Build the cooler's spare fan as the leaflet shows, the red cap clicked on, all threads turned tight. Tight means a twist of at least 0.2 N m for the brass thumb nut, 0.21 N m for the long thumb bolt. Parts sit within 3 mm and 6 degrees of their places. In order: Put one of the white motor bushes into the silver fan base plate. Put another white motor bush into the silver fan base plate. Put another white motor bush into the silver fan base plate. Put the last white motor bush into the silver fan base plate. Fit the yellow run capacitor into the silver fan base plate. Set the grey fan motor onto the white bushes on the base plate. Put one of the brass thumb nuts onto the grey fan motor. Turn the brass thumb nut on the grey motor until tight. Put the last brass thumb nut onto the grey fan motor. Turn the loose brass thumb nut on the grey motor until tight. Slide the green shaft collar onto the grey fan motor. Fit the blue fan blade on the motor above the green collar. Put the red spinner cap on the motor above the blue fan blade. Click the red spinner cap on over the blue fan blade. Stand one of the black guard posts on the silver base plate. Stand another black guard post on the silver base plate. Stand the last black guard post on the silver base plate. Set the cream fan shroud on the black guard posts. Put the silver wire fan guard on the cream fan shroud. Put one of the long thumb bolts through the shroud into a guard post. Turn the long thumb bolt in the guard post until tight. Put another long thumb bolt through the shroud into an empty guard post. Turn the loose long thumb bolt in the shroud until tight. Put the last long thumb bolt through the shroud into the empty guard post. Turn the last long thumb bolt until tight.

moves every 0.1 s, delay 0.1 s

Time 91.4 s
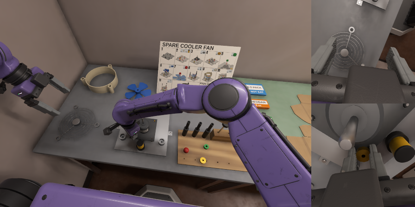C554 R468665315500600501562501421024e537566293 L411607321538593502505500400094e366587247 E508554

hold
hold
R501500500500475500512e506508503
R501500500500450500500
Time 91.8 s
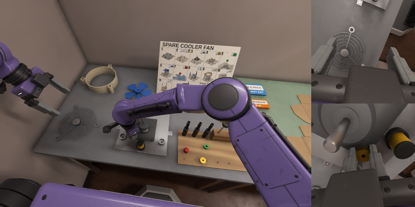C554 R468665315500600501558501418024e537565293 L411607321538593501505500400094e366587247 E508554

R500500500500431500500e513520506
R500500500500428500500
R499500500500428500500e512521504
R500500500500428499500
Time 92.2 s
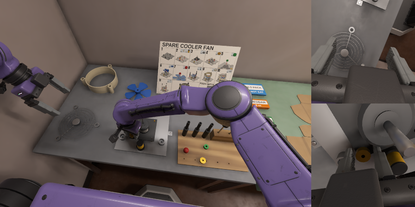C554 R468665315499600501597501475036e540571295 L411607321538593501505500400094e366587246 E508554

R500500500500428499500e508522502
R500500500500428499500
R500500500500428500500e507520501
R500500500500427500500
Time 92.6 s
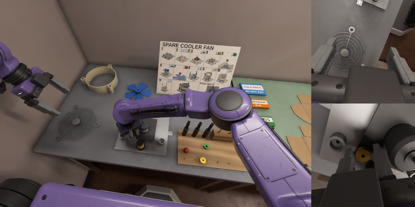C554 R468665315500600500581500559036e544578296 L411607321538593502505500400094e366587247 E508554

R500499500500427500500e506517500
R500500500500427500500
R500500499500428500500e504516499
R500500500500428500500e505515498
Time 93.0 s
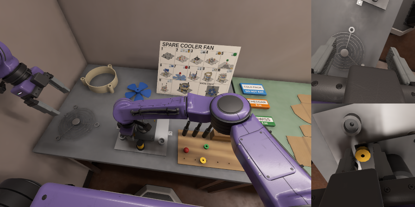C554 R468664315500600500503500600036e546583296 L411607321538593501505500400094e366587247 E508554

R501500500501428500500
R501500500501428500500e504515498
R500500500500428500500
R500500499500428500500e503516497
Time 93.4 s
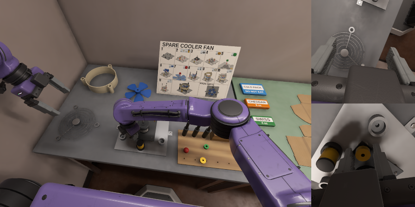C554 R468664315500600500424500565036e547588295 L411607321538593501505500400094e366587247 E508554

R500500500500427500500
R500500500500427500500e502512497
R500500500500427500500e501512497
R500500500500432500500
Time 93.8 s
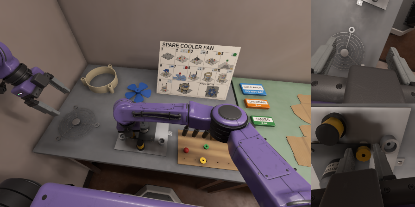C554 R468665315500600500402500481036e548593294 L411607321538593501505500400094e366587246 E508554

R501500500500453500500
R500500500500477500500
hold
hold
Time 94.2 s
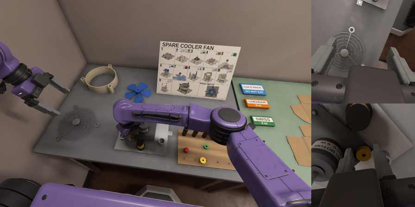C554 R468664315500600500432500427036e548595294 L411607321538593501505500400094e366587246 E508554

hold
R501500500500525500482e501500500
R501500500500550500500
R501500500500568500500e500492502
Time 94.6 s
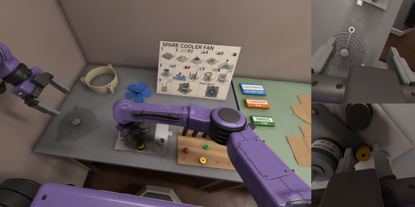C554 R468665315500600500428500430028e548595294 L411607321538593501505500400094e366587247 E508554

R501500500500572500500
R500500500500572500500e499490502
R500500500500573500500
R500500500500573500500e498489502
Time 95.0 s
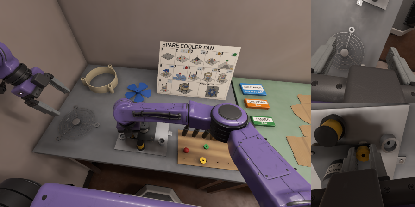C554 R468665315500600500400500509024e548592295 L411607321538593501505500400094e366587247 E508554

R500500500500573500500
R500500500500572500500e497488502
R500500500500572500500e495486502
R500500500500572500500e497488501
